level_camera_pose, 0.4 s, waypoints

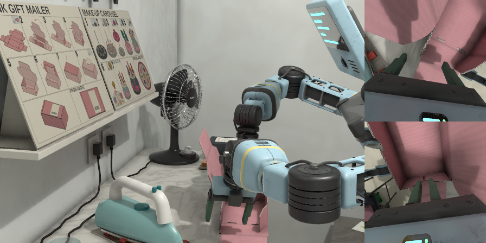R 207 490 1491, -2 100 -7, -99 -1 14, 19. L 124 510 1232, -13 94 33, 99 10 9, 90. Base. Camera 558, 0 20 98, 100 -1 0
R552623623498600493401499514019 L531628558487594533599510509090 B500500500

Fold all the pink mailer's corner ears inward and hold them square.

R552626623499600493401500514022 L536628558487594533587527458090 B501500500
